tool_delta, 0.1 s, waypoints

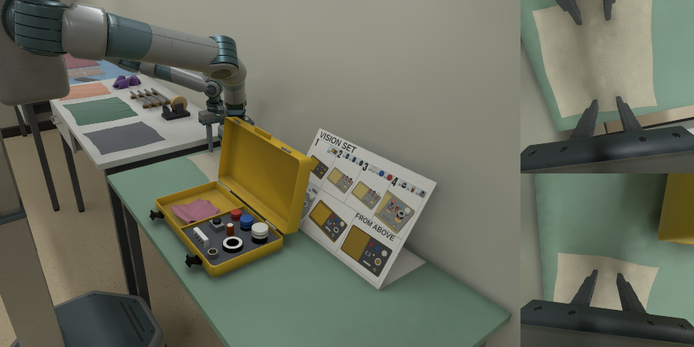R -87 714 1416, 0 100 0, -87 0 -50, 45. L -178 714 1572, 0 100 0, -87 0 -50, 43. Base. Camera 743, 0 47 88, 100 -1 0

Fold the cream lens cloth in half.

R500500505499500499500 L500499504500500500500 B500500500
